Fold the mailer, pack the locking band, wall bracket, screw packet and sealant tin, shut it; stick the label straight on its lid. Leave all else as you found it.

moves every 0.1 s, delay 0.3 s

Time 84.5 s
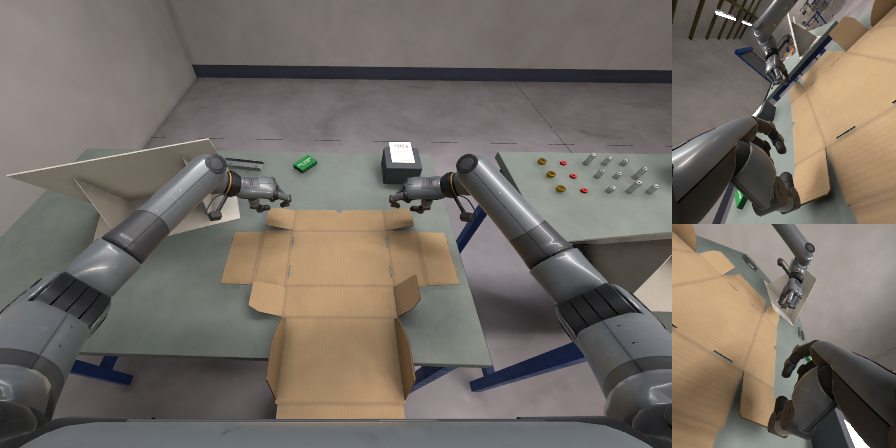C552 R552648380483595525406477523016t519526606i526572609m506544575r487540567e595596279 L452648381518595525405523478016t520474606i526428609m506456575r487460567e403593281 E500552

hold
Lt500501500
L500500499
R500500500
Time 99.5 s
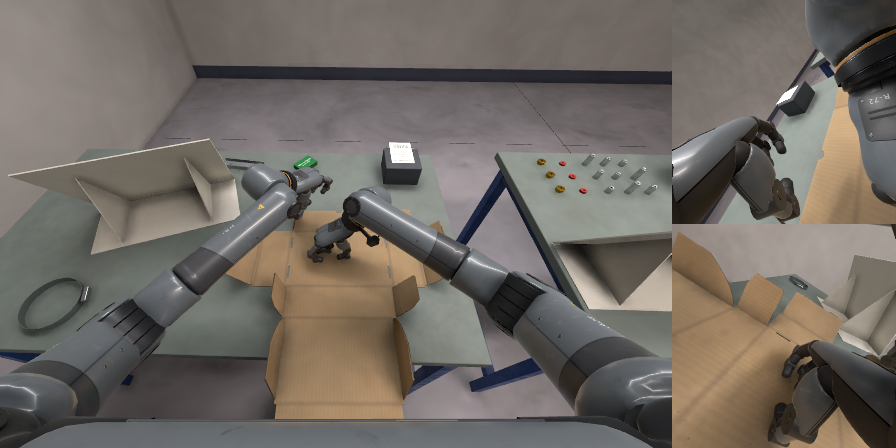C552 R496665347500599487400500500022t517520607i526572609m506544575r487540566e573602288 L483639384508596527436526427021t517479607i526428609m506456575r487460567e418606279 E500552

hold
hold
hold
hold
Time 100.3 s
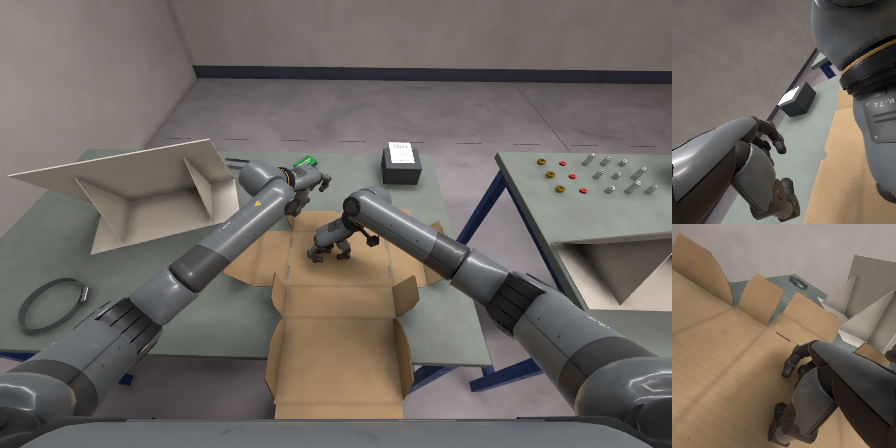C552 R497664346501599486400501500021t516521608i526572610m506544575r487540566e574602287 L482639384508596526436525427021t517479607i526428609m506456575r487460567e418606278 E500552

R525475484499504502500 L514505476495516503500
R526477484499504502500 L515506477494516503500
R527481484499504501500e531493482 L514508478493516502500
R528483484499504501500e530492480 L514508478493516502500
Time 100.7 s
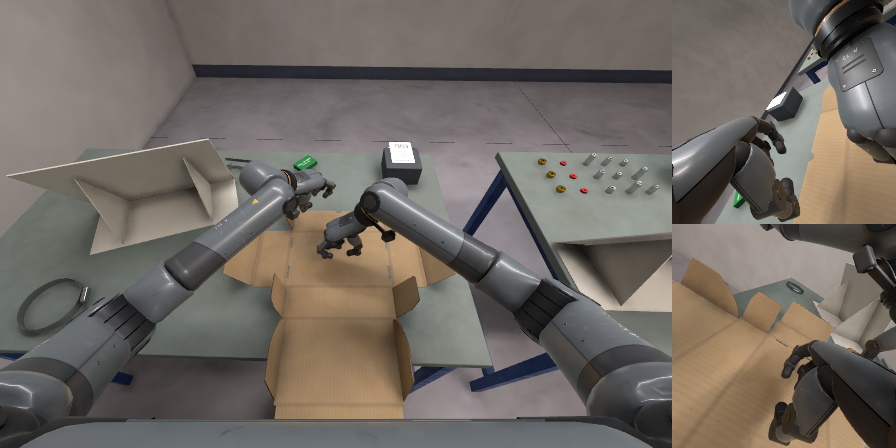C552 R505652342498599486400499505021t517521608i526571609m506544575r487540566e586601282 L486641377509598520424519437021t517479607i526428609m506456575r487460567e415603280 E500552

R529485483499504501500 L514508478493516502500
R530488482499505501500 L514509477493516502500
R531491482499505502500 L514510477494516502500
R532494482499505502500 L514512478494516502500
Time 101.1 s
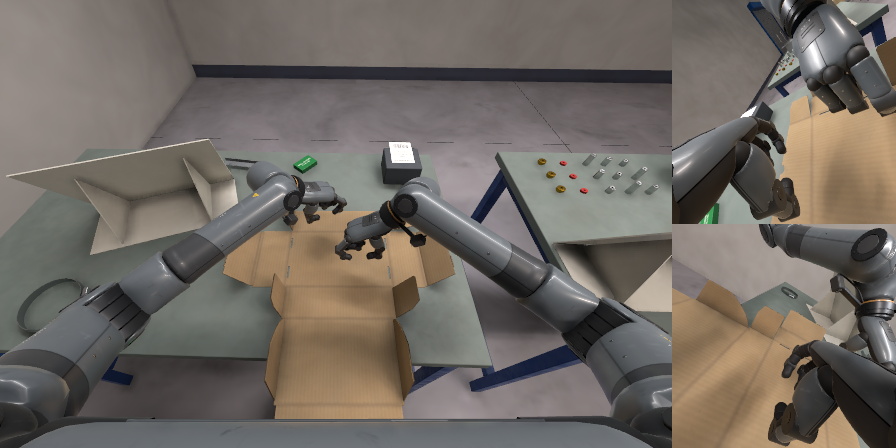C552 R517645335495599486401497511021t517521608i526572609m506544575r487540566e599598272 L493645367508599507411511456021t517479607i526428609m506456575r487460567e414600283 E500552

R532497481499505501500 L514514478493516503500
R532500481499505501500 L514517477493516503500
R531502481499505501500 L514519477494516502500
R529504482499505501500 L514521478494514502500
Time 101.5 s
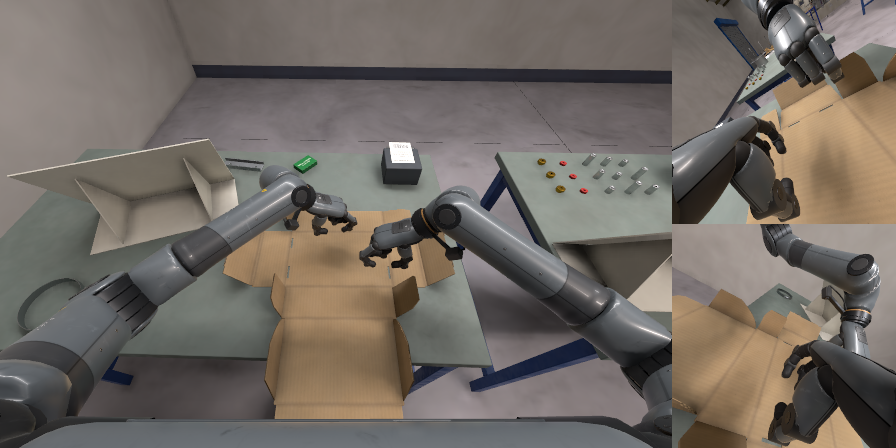C552 R531641327492599486402495519021t517521608i526572609m506544575r487540566e610594259 L499651357505600496402504478021t517479607i526428609m506456575r487460567e418599286 E500552

R525508485499504501500 L510521485495510502500
R519511488499503501500 L505521493497506501500
R509516493 L501521497
R498519498 L500519499
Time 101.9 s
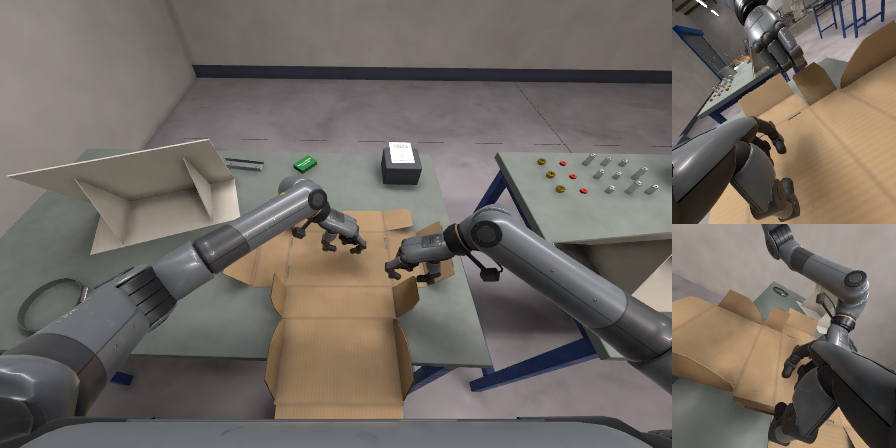C552 R543643319489598486404493526021t517521608i526572609m506544575r487540566e617589246 L504659348500599487400500499021t517479607i526428609m506456575r487460567e424599289 E500552

R488513500 L500512500
R481503501500501500500 Lt499501501
R476496503499508499500 Li500499501
R474493505497515497500 Lt499501502
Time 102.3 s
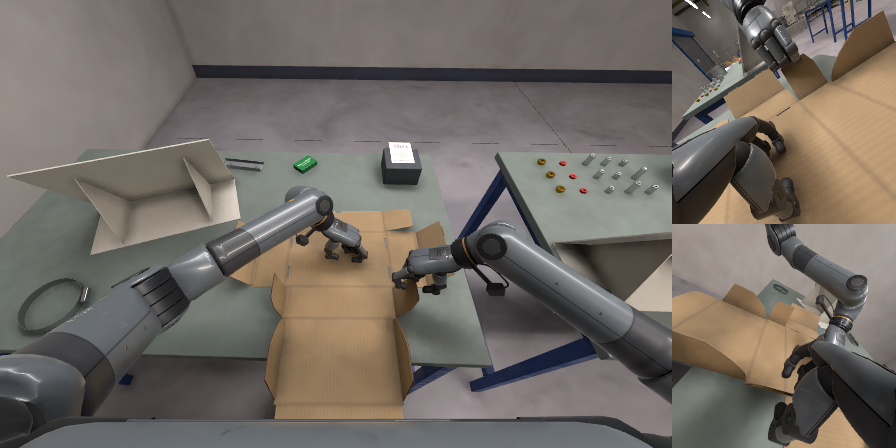C552 R544650317488598486404493528021t517521608i526572609m506544575r487540566e616591244 L505665347500599486400500501021t518479606i526429608m506456575r487460567e428601290 E500552

R470496505497517496500
R467501504497516496500
R467507504498516497500 Lt499501502
R469513504498516497500
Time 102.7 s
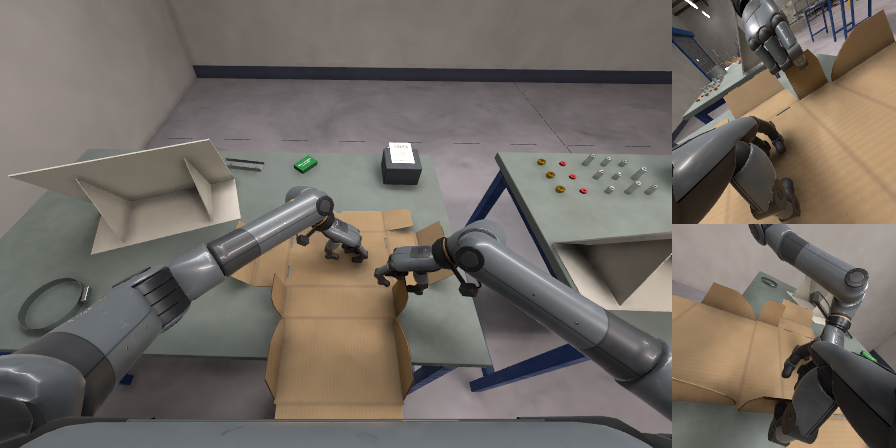C552 R532648319489598485411497545021t517521608i526572609m506544575r487540566e613595246 L505665347500599486400500501021t518479607i526429608m506456575r487460567e428601290 E500552

R472520504498515496500 Lt499501503i500498502
R476525504497515496500
R482528504498514496500
R489524502498512497500t501500500 Lt498502502
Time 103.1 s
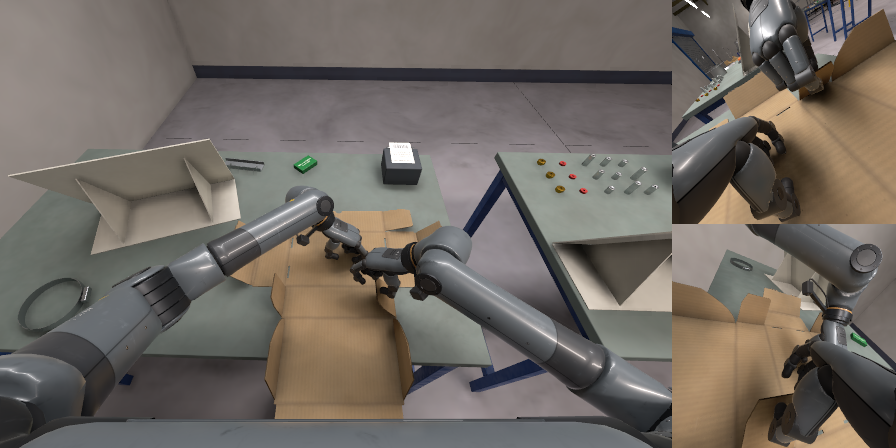C552 R519653320491598483424504564021t517520608i526572609m506544575r487540566e603606248 L505665347499599486400499501021t518479607i526429608m506456575r487460567e428601290 E500552

R499497501499507498500 Li500497501
R506470501500503499500
R506474501
hold
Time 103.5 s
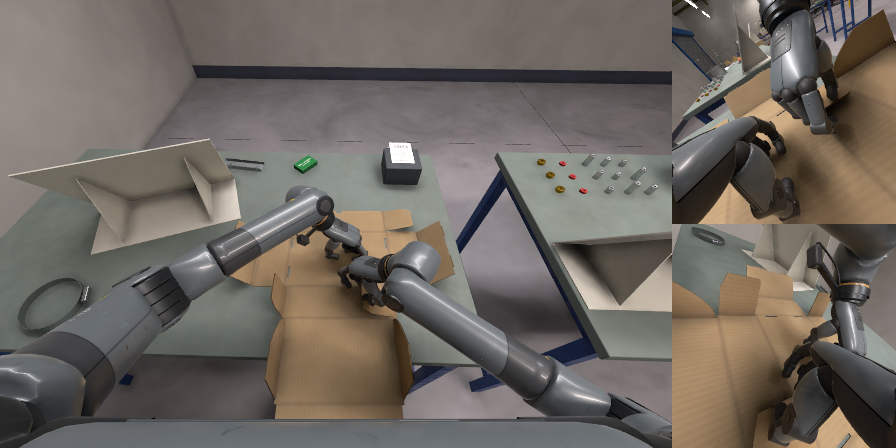C552 R514659321492598482436509576021t518520608i526572609m506544575r487540566e596612247 L505665347499599486400500501020t518479607i526429609m506456575r487460567e428600290 E500552

R501500502t499500500
R500501502 Lt498503503i500497502
hold
hold
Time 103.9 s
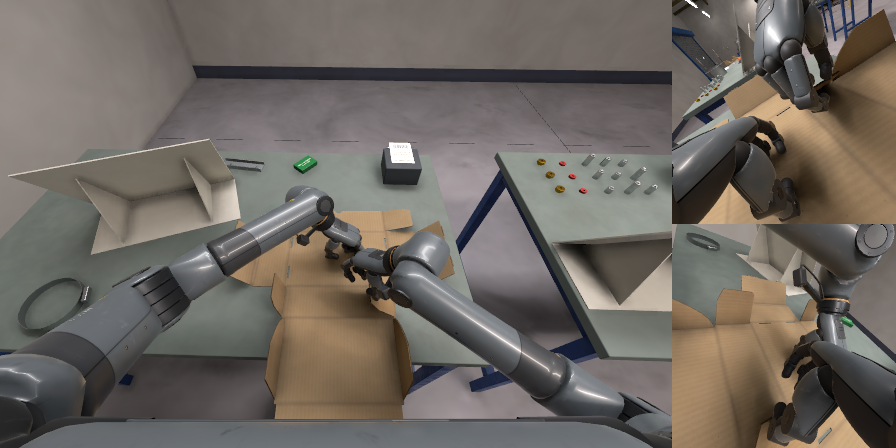C552 R515652321492598482437509577021t518520608i526572609m506544575r487540566e597610247 L505665347499599486400500501021t518479607i526428609m506456575r487460567e428600290 E500552

R501501502
R501502503
hold
hold
L498508500i500497501
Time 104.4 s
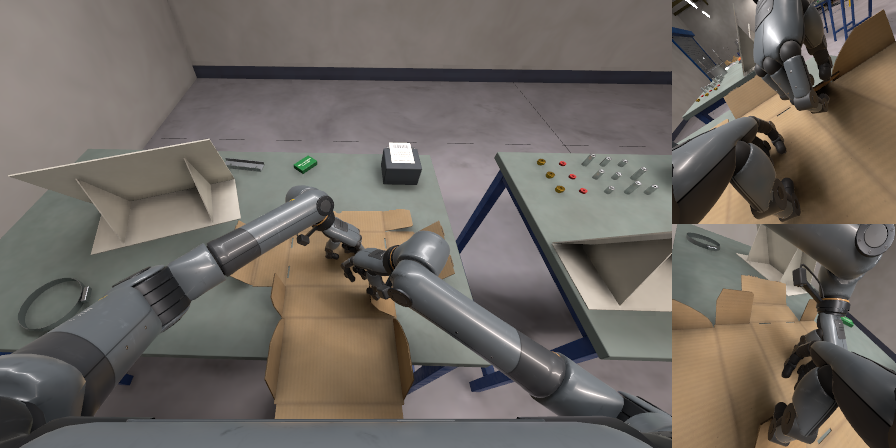C552 R516652321492598482437509577021t517521607i526572609m506544575r487540566e597610247 L505665348500599486400500501021t518479608i526428609m506456575r487460567e428600290 E500552

hold
R503489501 Lt497503502
R509469501e507495502
R516466510501498500500 Lt497504502
R524482526504496500500
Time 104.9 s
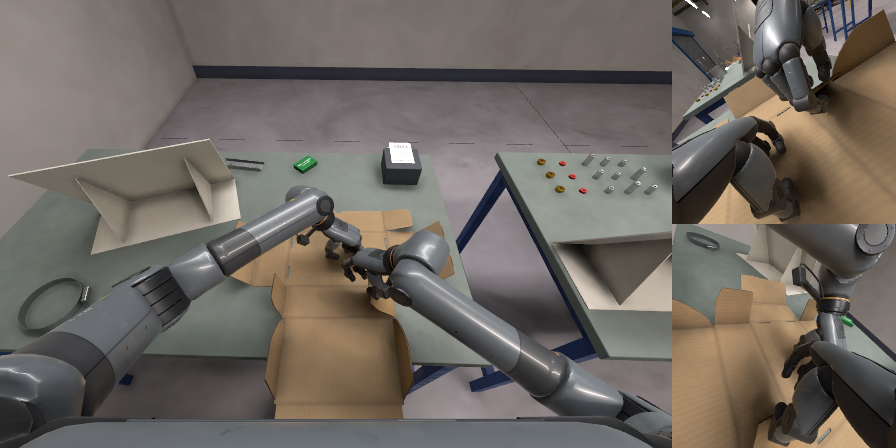C552 R516648321492598482437509577021t517521607i526572609m506544575r487540566e598610247 L505665347500599486400500501021t518479608i526428609m506456575r487460567e428600290 E500552

R528495538506494500500
R529500540507492501500
R528501541508492501500 Li500498501
R526503541509492500500
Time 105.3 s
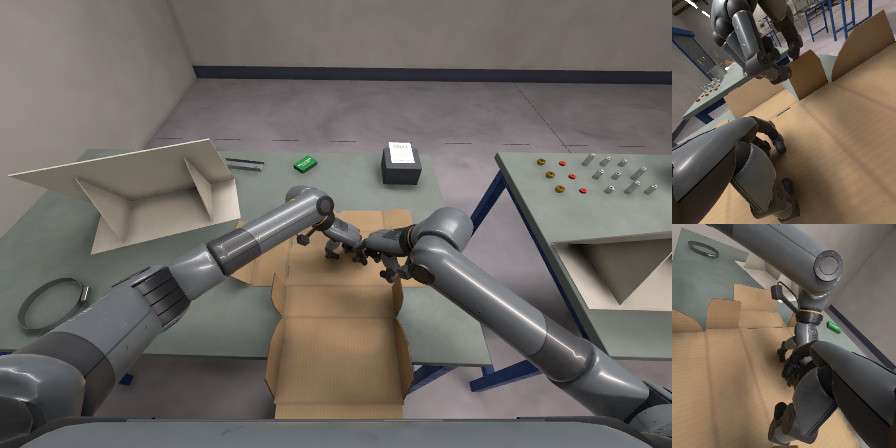C552 R525641330493599487432505574021t517521608i526572609m506544575r487540566e603605252 L505665347499599486400500501022t517480608i526427609m506456575r487460567e428601290 E500552

R525505542509492500500 Lt498503502
R524508542509492501500
R523510542509491501500 Li500499501
R524513542510491500500
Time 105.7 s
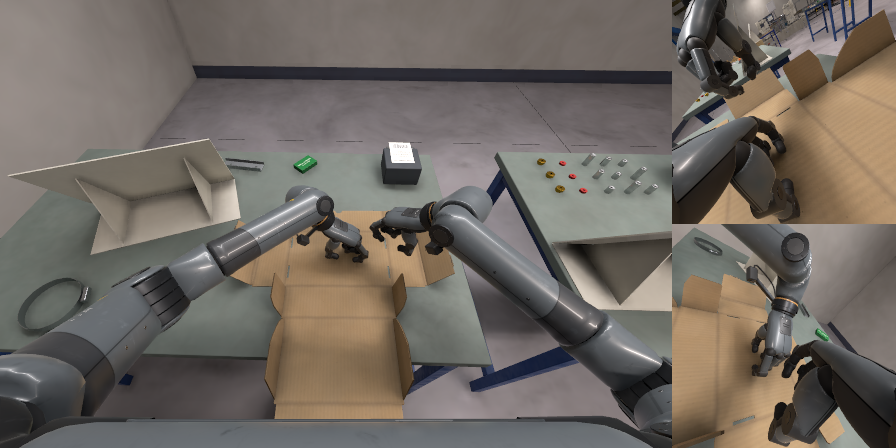C552 R538642351493600501422494563021t517521608i526572609m506544575r487540566e605600259 L505665347499599486400500501022t517480608i526427609m506456575r487460567e428601290 E500552

R524515540510492500500
R524517539509492501500
R524519537508492500500
R524520535508493500500
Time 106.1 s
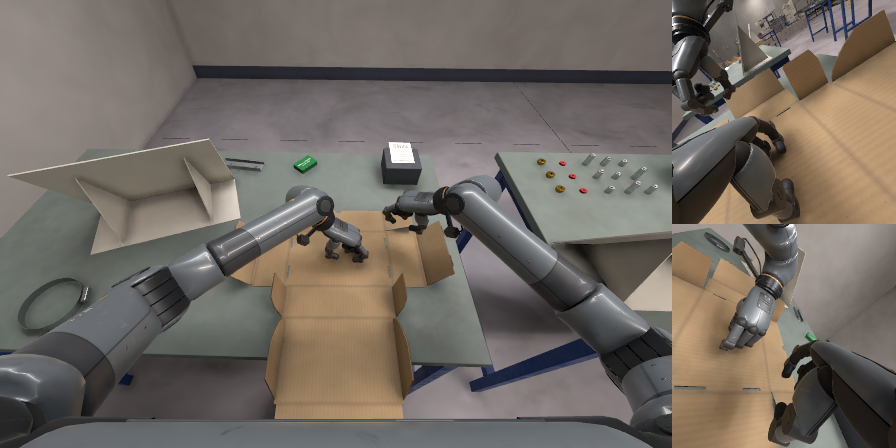C552 R547647366492599512416486552021t517521608i526572609m506544575r487540566e603598267 L505665347499599486400500501022t517480608i526427609m506456575r487460567e428601290 E500552

R517523526506495500500
R505527513
R493523503
R484511501
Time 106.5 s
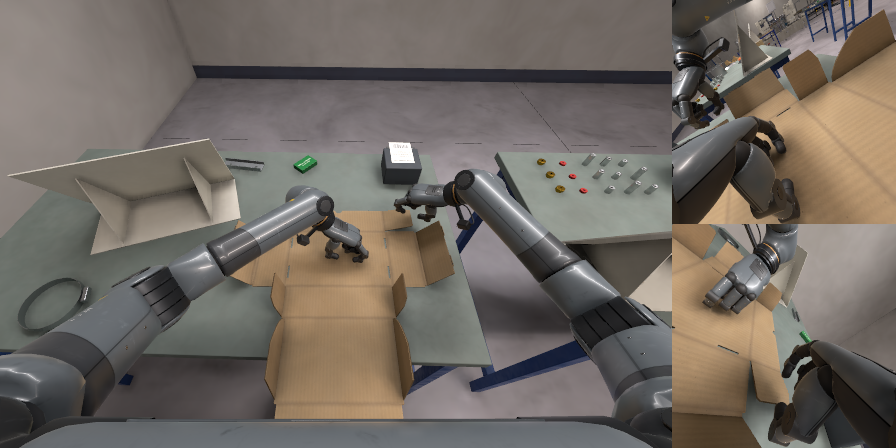C552 R557655381489597522411480541021t517521608i526572609m506544575r487540566e596597277 L505665347499599486400500501022t517480608i526428609m506456575r487460567e428601290 E500552

R482497501 Li500499501
R484482501 Lt499502502
R480473501500502500500
R468470502500505501500
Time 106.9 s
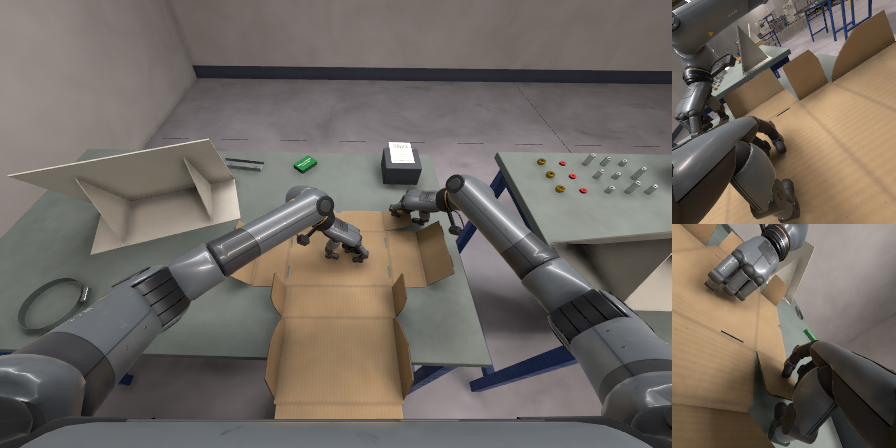C552 R551660382489597522411480541021t517520608i526572609m506544575r487540566e592599279 L505665347500599486400500501022t517480608i526428609m506456575r487460567e428601290 E500552

R457476504500509501500
R450488504500513502500t501500500
R448503504500516503500
R451517504500517503500
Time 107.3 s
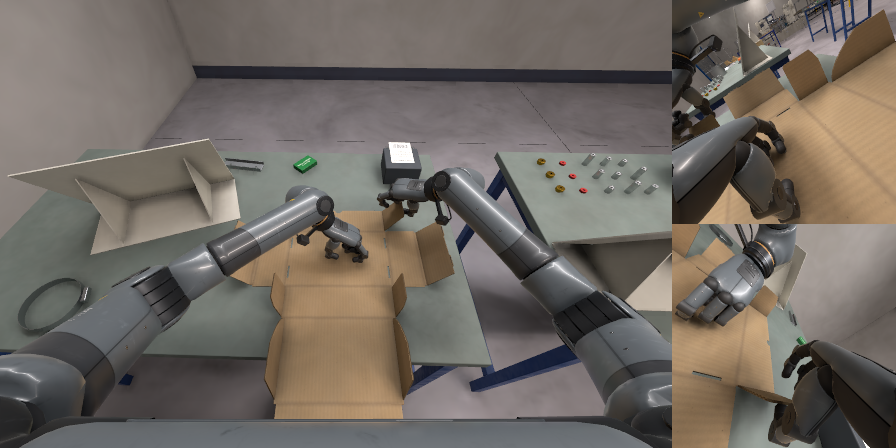C552 R538648382490597523414480548021t517520608i526572609m506544575r487540566e593599278 L505665347499599486400500501022t517480607i526428609m506456575r487460567e427600290 E500552

R460529504500516503500
R470537503500515503500
R485520502501511501500 Li500500501
R499485501501505500500
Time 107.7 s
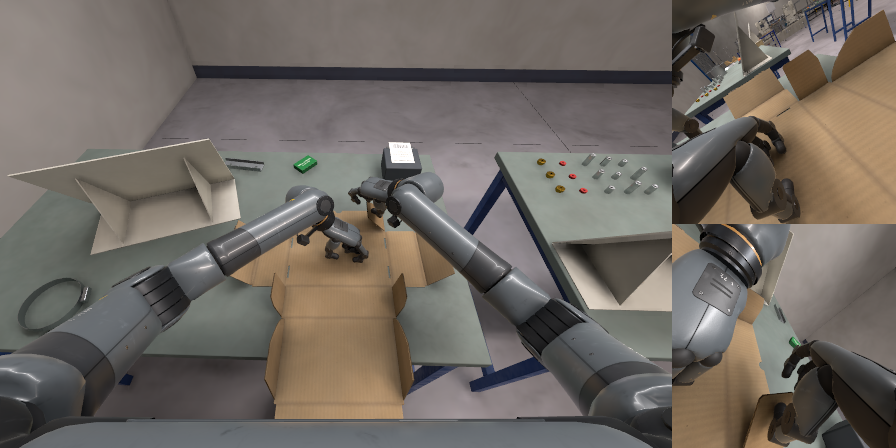C552 R518653384491596525429476567021t517520608i526572609m506544575r487540566e579608277 L505665347500599486400500501022t517480607i526428609m506456575r487460567e428600290 E500552

R509460502t500501500 Lt499501502
R514453501
R511464501
R505484502t499500500 Lt499501501
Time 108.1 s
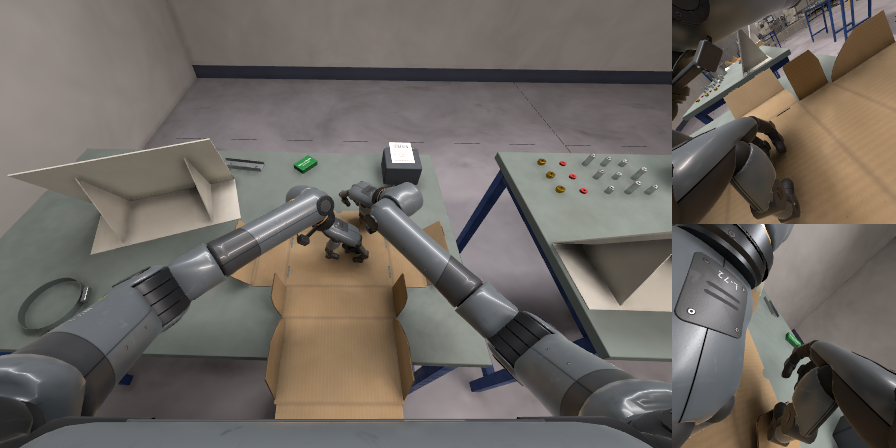C552 R516649384492596527437474573021t518520608i526572609m506544575r487540566e576611275 L505665347500599486400500501022t517480607i526428609m506456575r487460567e428600290 E500552

hold
hold
hold
hold
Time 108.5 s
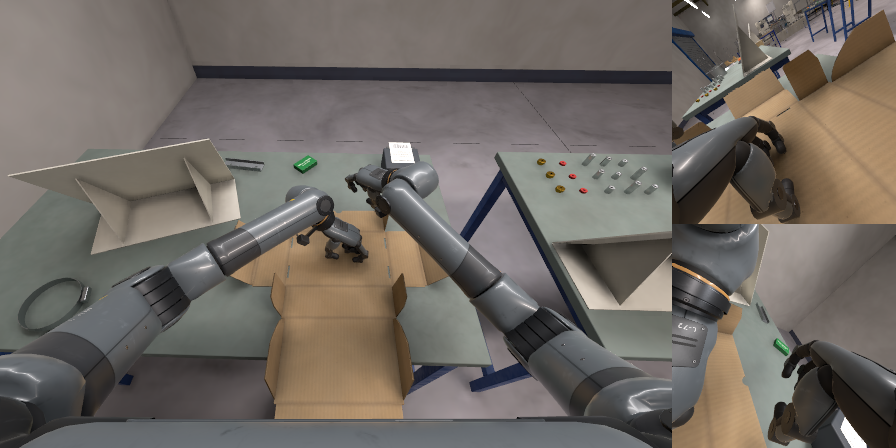C552 R519639384492596527437475573021t517521608i526572609m506544575r487540566e579609276 L505665347500599486400500501022t517480607i526428609m506456575r487460567e428600290 E500552

Rt501500500
hold
R504499502499497499500t501504500i500496500 Lt499500501
R514495503499491496500t500505499i500496499m500500499e512490506 Li500500501
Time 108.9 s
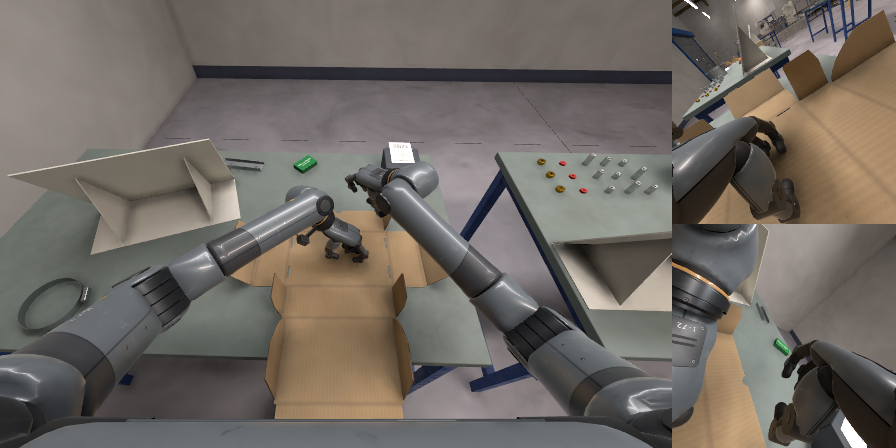C552 R519639384492596527437475573021t517521608i526572609m506544575r487540566e579609276 L505665347500599486400500501022t517480607i526428609m506456575r487460567e428601290 E500552

R523494504500487493500t500501500i500499500m500499500e519484509 Li500501500
R526498504500485493500t500500499i500498499
R527503504499484493500t500508498i499490497m500500498r500500498
R527509504499484493500t500502500i500498500m500501500r500500501
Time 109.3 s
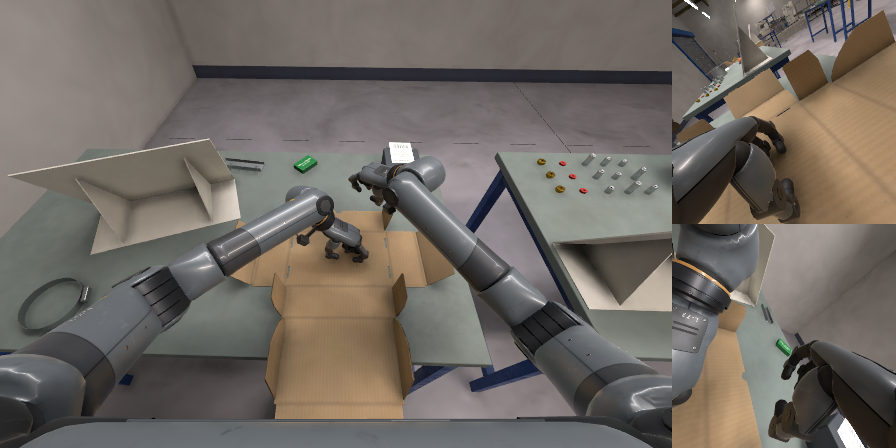C552 R524637384495596526427479565015t518524607i526568608m506544574r487540566e584605278 L505665347500599486400500501022t517480607i526428609m506456575r487460567e428601290 E500552

R522512503499487494500t500505499i499495499m500500499r500500499
R511508503t500497501i501505502m500500501r500500501 Li500500501
R503503502m500500501
Lt499500501
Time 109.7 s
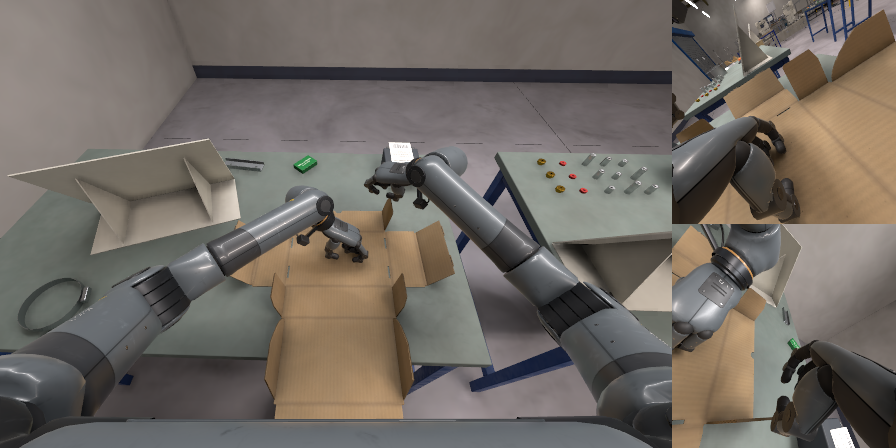C552 R535640385499597525413488547010t518528607i526564608m506544574r487540566e590598282 L505665347500599486400500501022t517480607i526428609m506456575r487460567e428601290 E500552

hold
R500506501t500504500i500495500
R501518501
R501525501
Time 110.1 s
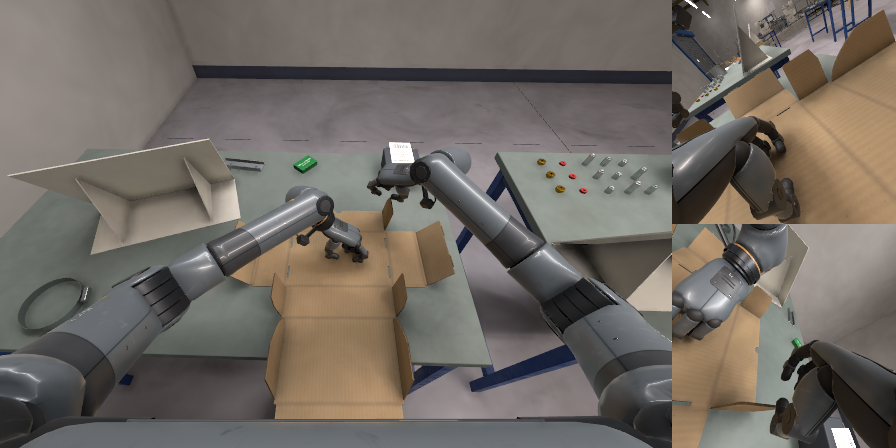C552 R536640386500597524412488546014t517526607i526567609m506544575r487540567e590597283 L505665347500599486400500501022t517480607i526428609m506456575r487460567e428601290 E500552

R501521501i500495500
R501523500t500499503i500495500
Rt500497505i500495500
Rt499496507i499495500 Lt501500501
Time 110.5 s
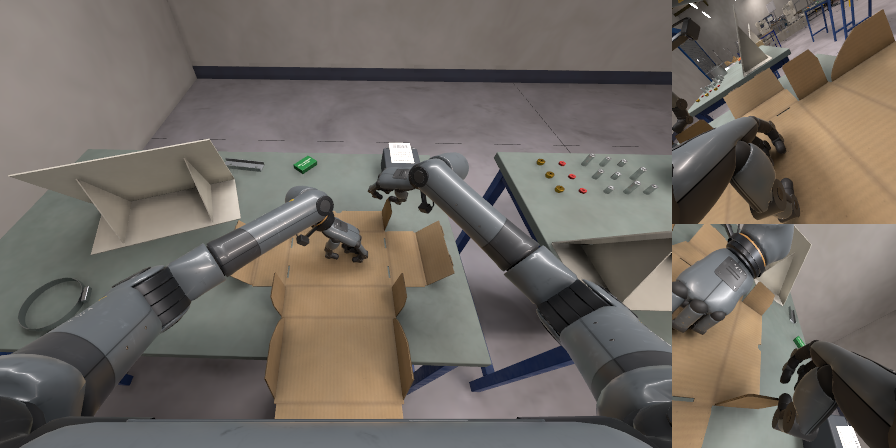C552 R536644387500597525412488546003t517533602i525562609m506544575r487540567e589599283 L505665348500599487400500501021t516479607i526428609m506456575r487460567e428601291 E500552

Rt499495508i500495500
Rt499495509i500495500
Rt499495509i500495500
Rt499496508i500499499
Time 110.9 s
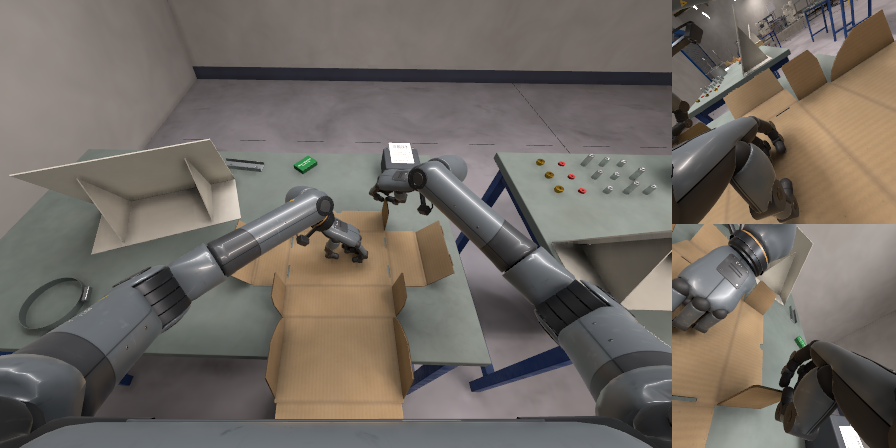C552 R536645387500597525412488546000t519539599i525555609m506544575r487540567e589599283 L505665348500599487400500501021t516479607i526428609m506456575r487460567e428601291 E500552

R503517502499500499500 Lt502501502
Rt499496508
R504516502i500498499
Rt499495508i500498499 Lt502502502
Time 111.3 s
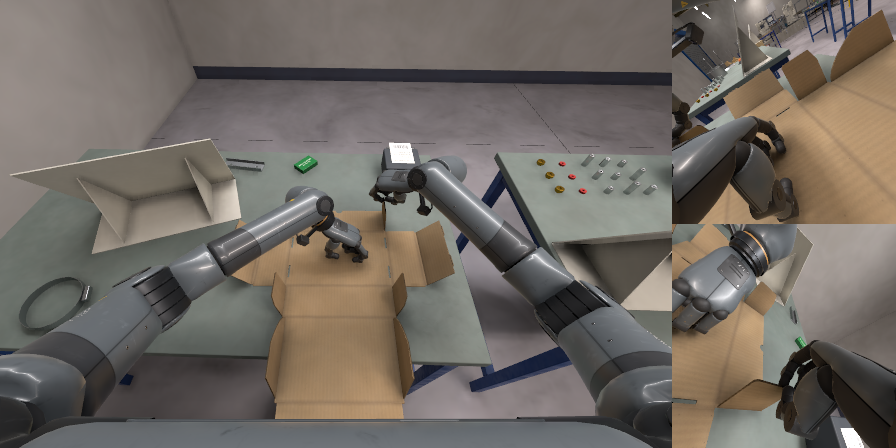C552 R536646386499597525412487546000t519542600i525556610m506544575r487540567e589599283 L505665348500599487400500501021t516479607i526428609m506456575r487460567e428601291 E500552

Ri500498499
hold
Ri500498499 Li500500501
Rt498494508
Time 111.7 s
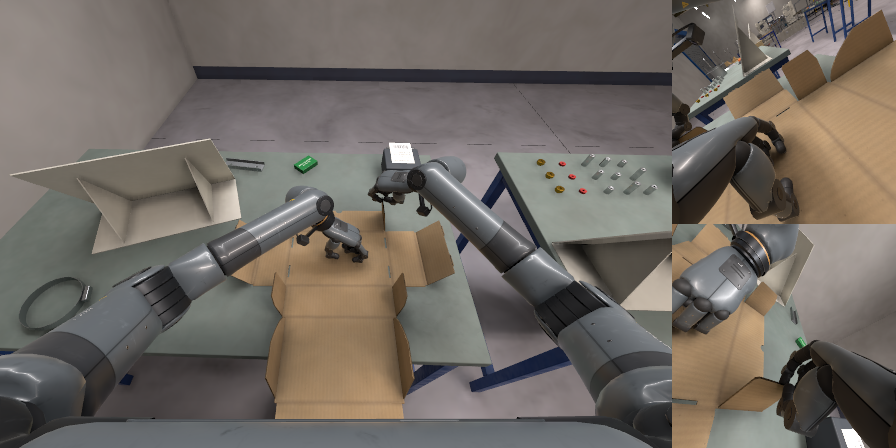C552 R536646386499597525412487546000t519544599i525559610m506544575r487540567e589599283 L505665348500599487400500501021t517479607i526428609m506456575r487460567e428601291 E500552

Lt502503502
Ri500498499
Rt499491508i500496498
Rt499496506i499490495m500500497r500500498
Rt500501504i499485491r500500497
Rt500503503i499484490m500500497
Rm500500497r500500497 Li500499501
Rm500500497r500500497 Lt502503502
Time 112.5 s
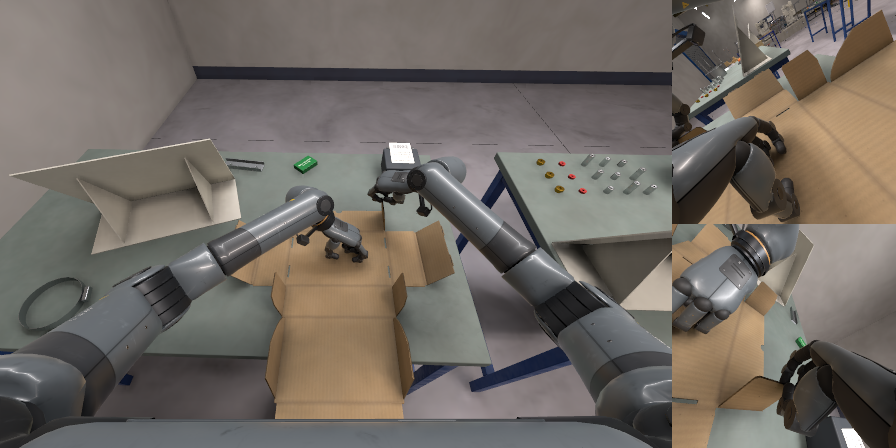C552 R536646386499597526412487545000t519544599i525558610m506544572r487540564e589599283 L505665348500599487400500501021t517479607i526428609m506456575r487460567e428601291 E500552

Rm500500497
Rm500500497r500500497
hold
R506510502t501500504i499487492
R508499502t500493507i500496496m500500502r500500502
R507490502t500485508i501507499m500500506r500500506
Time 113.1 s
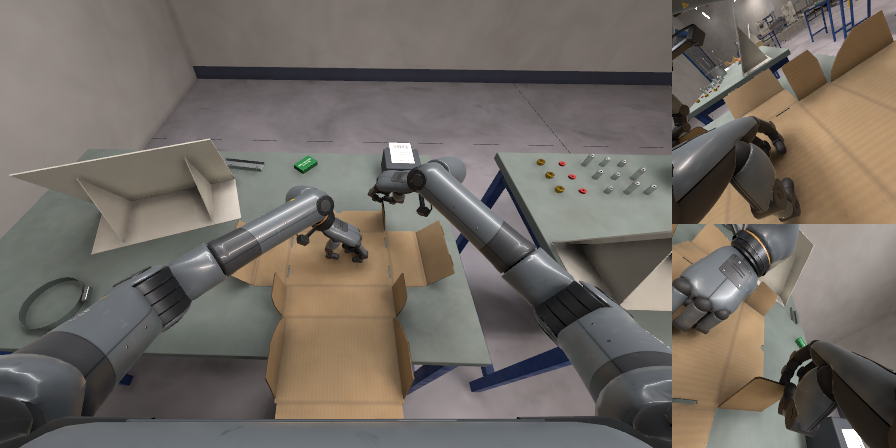C552 R536646386499597526412487545000t518545598i525557609m506544568r487540560e589599283 L505665348500599487400500501021t518479608i526428609m506456575r487460567e428601291 E500552

R503488502t500482507i501513501m500500507 Li500498501
R500490501t499484505r500500505 Lt499503502
R500494501t499491502
R500498502 Li500498501
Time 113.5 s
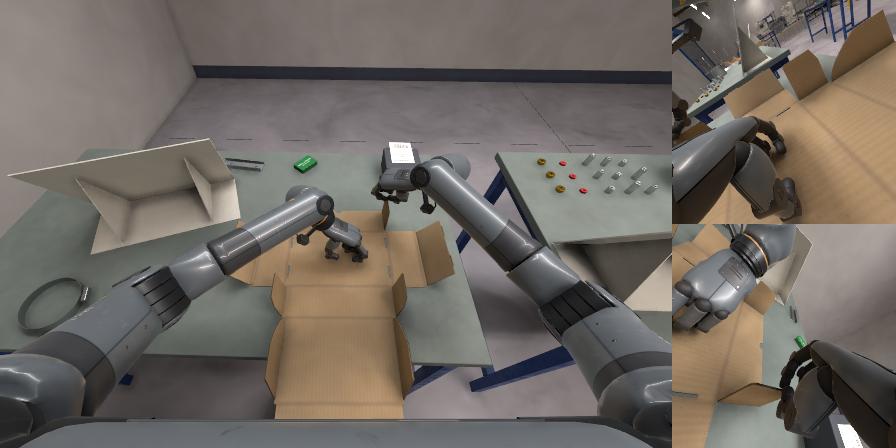C552 R537643385500597524412488546000t518535605i525559607m506544571r487540563e590598282 L505665347500599486400500501022t519480608i526429609m506456575r487460567e428600289 E500552

R500500502t500499499i500501500 Lt498502501
hold
Lt497502501i500497501
hold
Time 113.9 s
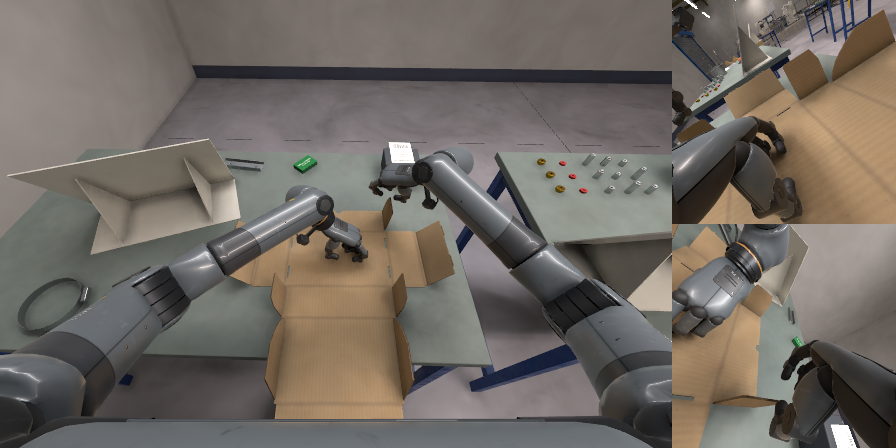C552 R538640386500597525412488546017t517523608i526568609m506544574r487540567e591597282 L505665347500599486400500501022t519480607i526429609m506456575r487460567e428600290 E500552

Lt497502501
Lt497502501
R500507501
R500518501 Lt498500501i500501501m500500499
R500524501 L498507500500500500500t499497500i500504499m500500497r500500498
R500520501 Lt499493499i499507498r500500497
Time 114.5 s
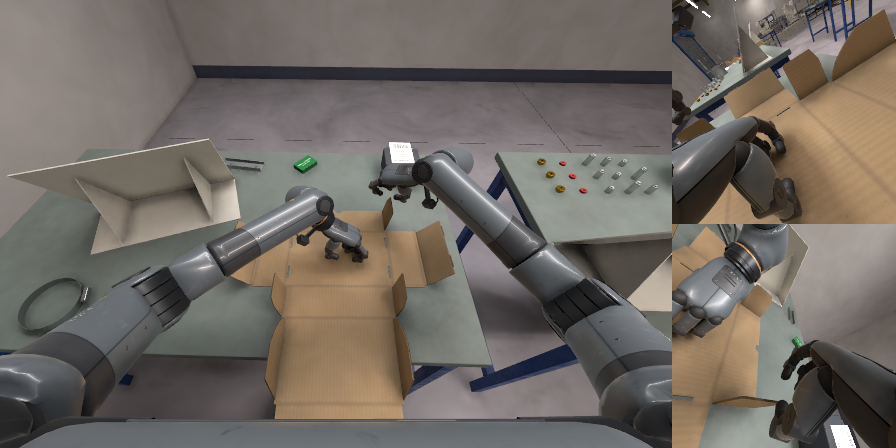C552 R537641386500597525412488546017t517523607i526569609m506544574r487540567e591597282 L505665347500599486400500501022t518480607i526428608m506456575r487460567e428601290 E500552

R500512500 Lm500500497
Lt499495501i500502500m500500497r500500497
R501502501 Lt498503502i500494502m500500503r500500503
Lt498504503
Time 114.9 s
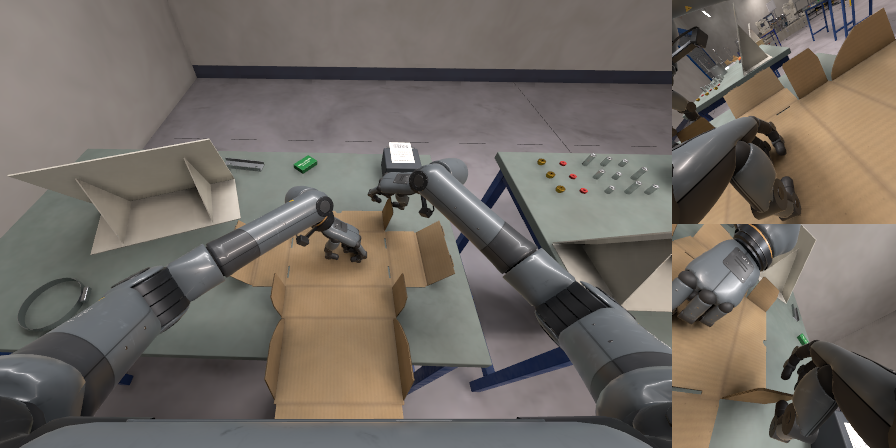C552 R538649385500597524412488546017t517523607i526569609m506544574r487540567e589599282 L505666347499599487400499501016t519477605i526434607m506456572r487460564e428601289 E500552

R501501501 Lt498505503i501493502
L500506500t498504503i501494502m500500501r500500501
R500501501 L499506500t498504503
R499502501t500505500i499495499 Li500496502
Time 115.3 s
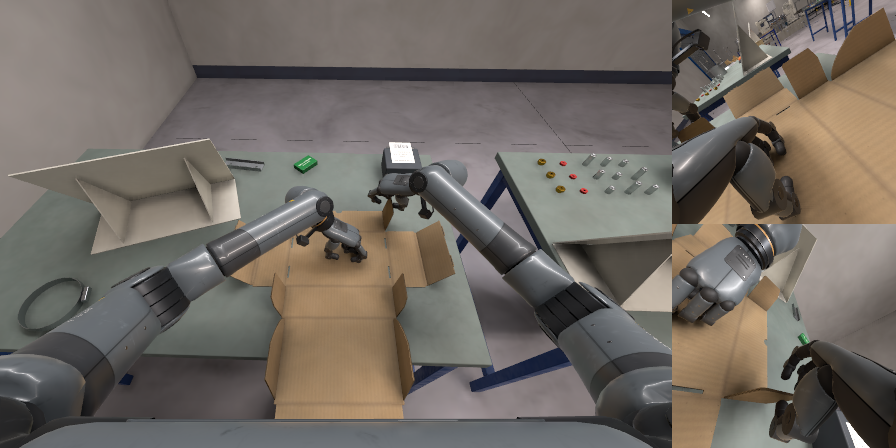C552 R538649385500597525412488546017t517523607i526569609m506544574r487540567e589599282 L505665347499599487400499501019t518478606i526430608m506456575r487460567e427601289 E500552

R498502501
R498502501i499495500 Lt497503503i500497502
R498501502i499495500
R498501502t500497500i499495500
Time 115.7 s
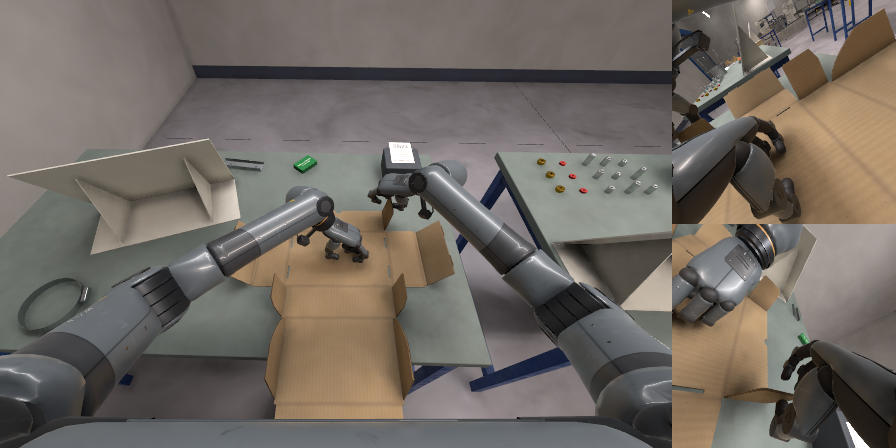C552 R537649385500597524412488546012t517526608i526565609m506544574r487540567e589599282 L505665347499599487400500501022t518480607i526427608m506456575r487460567e428601289 E500552

Ri499495500 Li500498502
Ri499495500
Ri499495500 Lt497503503
Ri499495500
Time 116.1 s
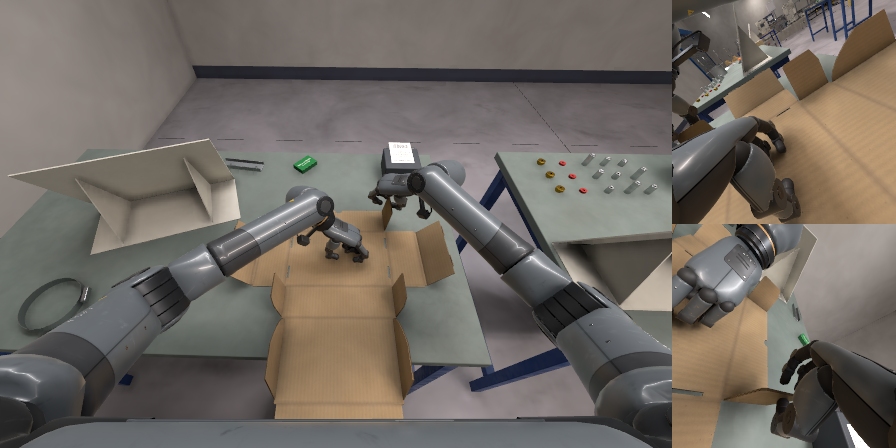C552 R537649386500597525412488546010t517525608i525559609m506544575r487540567e588599282 L505665347500599487400500501022t518480608i526427609m506456575r487460567e428601290 E500552

Ri499495500
Rt501501500i500499500 Li500499501
R500502501t501507498i500496497m500499499r500500498 Lt497503502
Rt500504500i500498500m500499500r500500501
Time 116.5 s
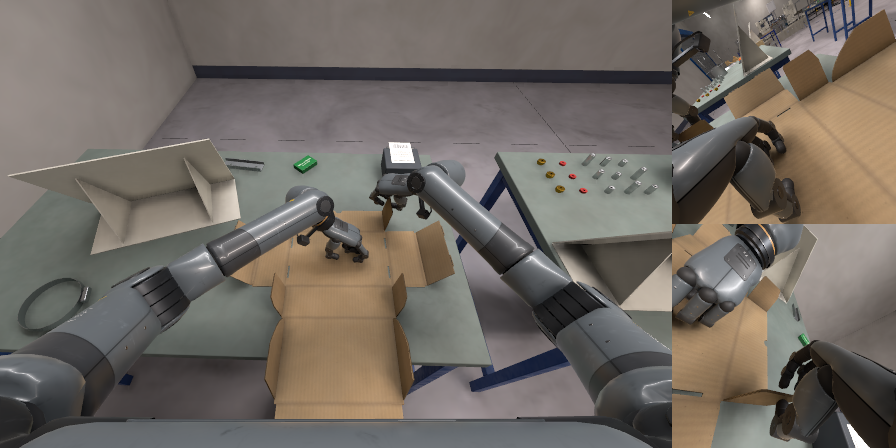C552 R537649386500597525412488546008t517524608i524552609m506544575r487540567e588599282 L505665347500599487400500501022t518479608i526427609m506456575r487460567e428601290 E500552

Rt500501500i500499500r500500501
Rt501505498i500496498m500500499r500500499
Rt501511495i499491493m500500497r500500497
Rt502514494i499489492
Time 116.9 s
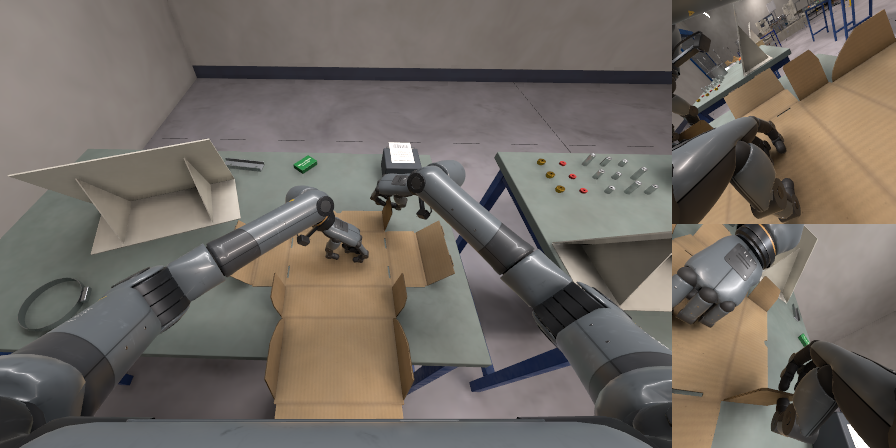C552 R537649386500597525412488546003t517527608i524551608m506544575r487540567e588599282 L505665347500599487400500501022t517480608i526427609m506456575r487460567e427601290 E500552

Rm500500497r500500497
Rt502517493i499490494m500500497r500500497 Li500499500
Rm500500497r500500497
Rt503516493m500500497r500500497 Lt497503501i500500501
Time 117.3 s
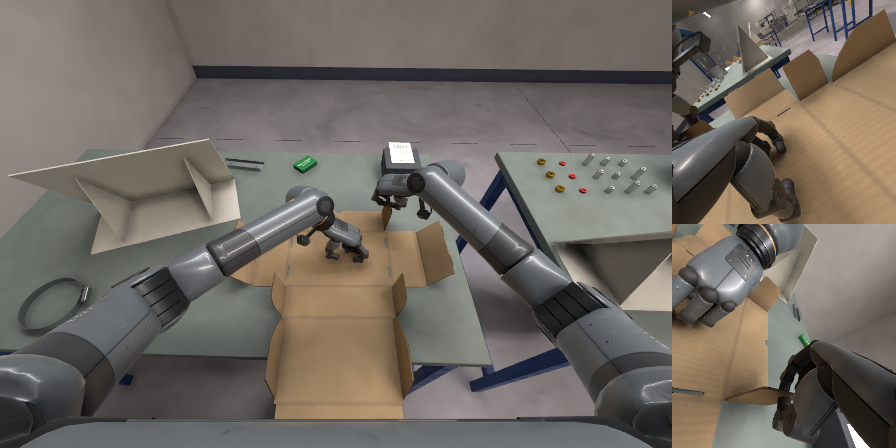C552 R537649386500597525412489546000t517530607i524546605m506545573r487540564e588599282 L505665347500599487400500500022t517480608i526427609m506456575r487460567e427601290 E500552

Ri499489493m500500497r500500497 Li500501500
Rm500500497
Rm500500497r500501498 L497508501
Lt497502502
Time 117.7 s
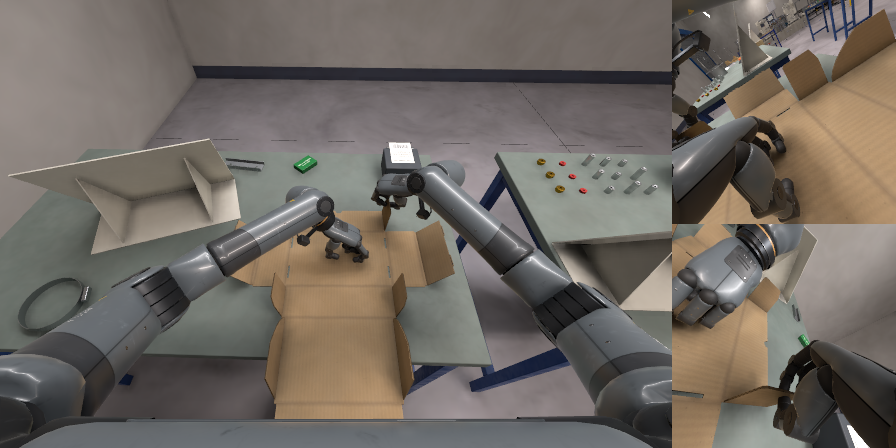C552 R536649385500597525412488546000t517531608i524546606m506545569r487540560e588600282 L505665347500599487400500501022t517480608i526427609m506456575r487460567e428601290 E500552

R501502502i499489492m500500497r500501498
R501499498
R501496493499500500500 Lt498502502
R501493488498500500500t503511495i500492495m500500499r500502499
R501492485t503507497i500495497
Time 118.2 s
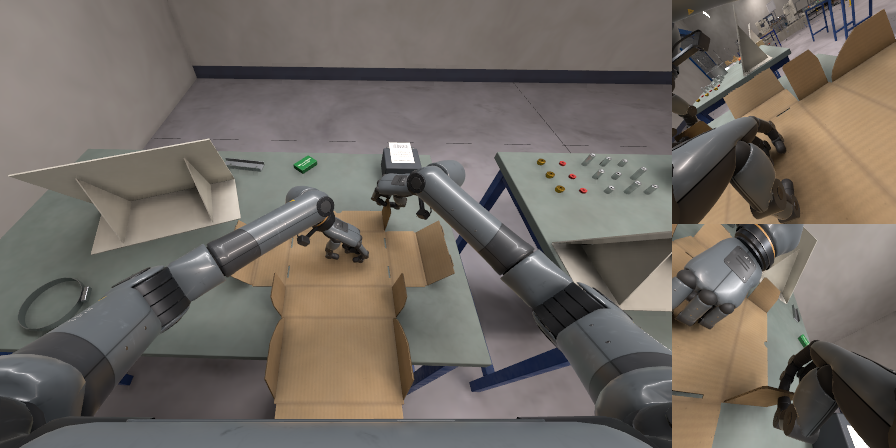C552 R536649385500597525412488546000t516531608i524546606m506546565r487541557e589600281 L505665347500599487400500501022t517480607i526428609m506456575r487460567e428601290 E500552

R500492482498500499500t503508496i500493495 Lt498501502
R500493479t503510495i499492493
R499495478499500500500t503511495i499490492
R499497478498500500500t503512494i499489491 Lt497502502i500500501
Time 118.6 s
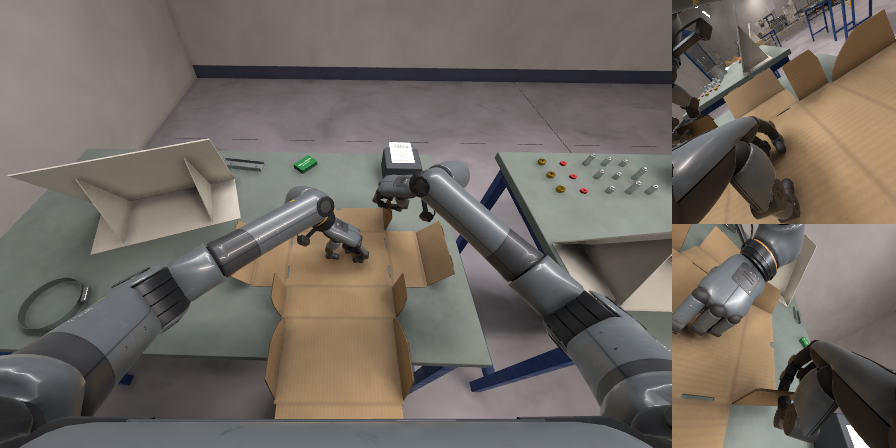C552 R537646379500597523412489546000t516532608i524546607m506546563r486543556e593600276 L505665347500599487400500501022t517480607i526428609m506456575r487460567e428601289 E500552

R499499478t504513493i499488490
R499502478498500500500t504514492i499487489
R499506478t505517492i499487488 Lt497503501
R499510479498500500500
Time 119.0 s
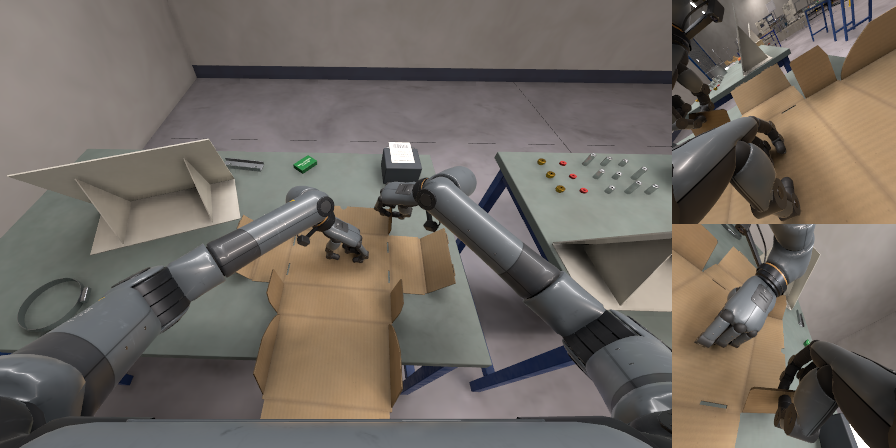C552 R537645369501598521412490546000t515532608i524546607m506546563r486543556e597602269 L505665347499599487400500501020t518478607i526428609m506456575r487460567e427601289 E500552

R499513480497500500500 Li500499501
R499516481
R500518483498500500500 Lt497503502
R500519486498500500500
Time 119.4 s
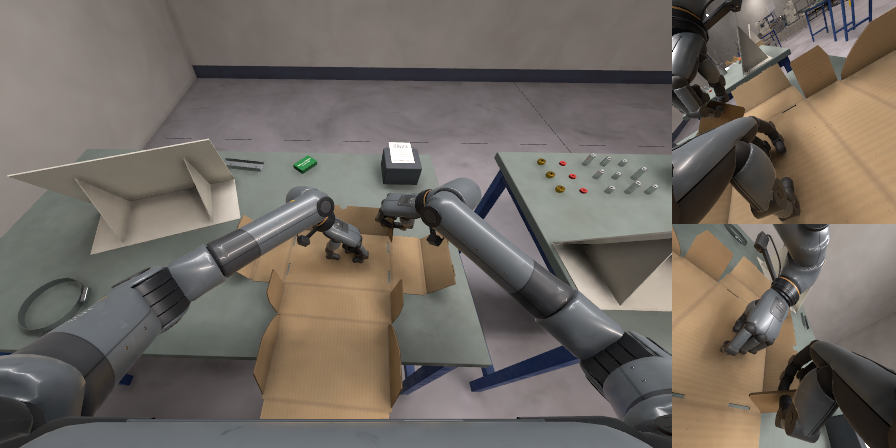C552 R536646360500598520412491547000t514533608i524546607m506546563r486543556e600603263 L505665347500599487400500501020t518479607i526429609m506456575r487460567e428601289 E500552

R501517491 Lt497504502
R501515495
R501514498
R501510501 Lt498504501i500499502
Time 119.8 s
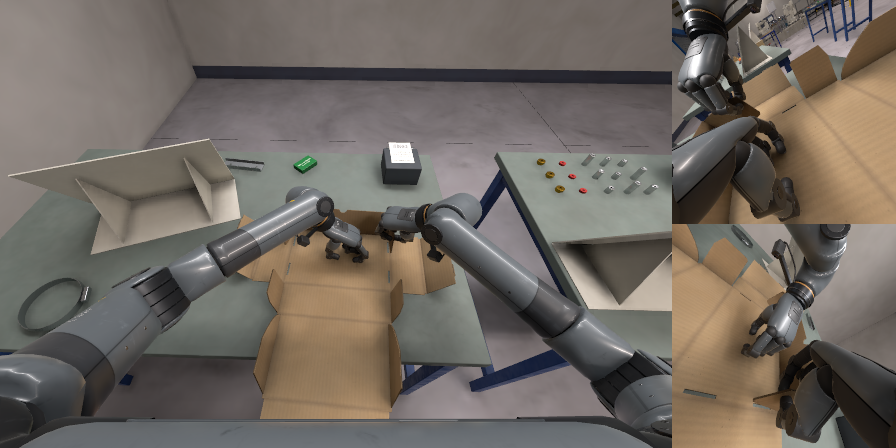C552 R536651354500598520412491546000t513533608i524545607m506546561r486543556e601604258 L505665347500599487400500501020t517478607i526428609m506456575r487460567e428601290 E500552

R502502509t509517492i499487489
R502494517 Li500498502
R501490525499500501500 Lt498504501
R501489529
